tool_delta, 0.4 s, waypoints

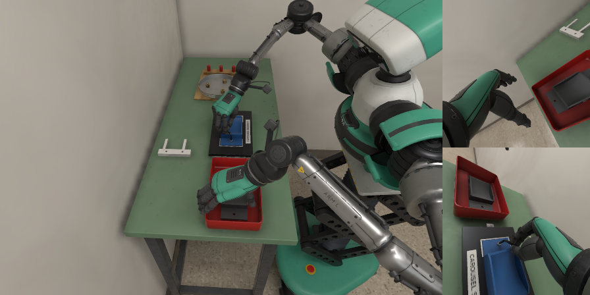R 5 620 712, -10 99 -9, -66 -13 -74, 0, tips 15 38 124, 23 53 126, 5 53 125, -10 43 56, -22 42 51. L 7 526 344, 0 100 0, 100 0 -8, 96, tips 15 10 124, 21 -102 125, 4 -104 125, -12 -104 121, -28 -102 104. Base. Camera 695, -1 71 71, 100 2 0

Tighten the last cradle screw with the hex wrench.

R504485499501493562500t502515495i498491496m500493497r500500499l500500501 L500500501t500501500i500499500m500501500r500500500l500498500 B500500500
